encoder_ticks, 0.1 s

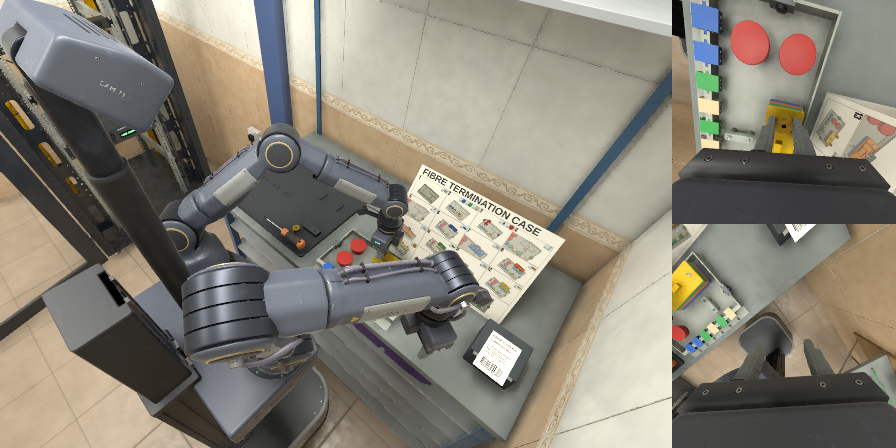R joints 30 -17 -1 114 -18 73 3, 243 -401 253, 0 0 -100, -50 -86 -1, 56. L joints -40 66 2 65 -19 64 150, 474 -157 78, 0 0 -100, 99 16 0, 24. Torso joints 574. Base. Camera -68 -456 902, 48 44 -76, 69 -72 2
2387,1851,2039,3346,1845,2882,2085,56,1597,2803,2071,2784,1833,2773,3758,24,574,0,0,2048

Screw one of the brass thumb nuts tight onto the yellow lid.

2387,1851,2039,3346,1845,2882,2085,56,1599,2807,2070,2783,1833,2769,3758,14,574,0,0,2048
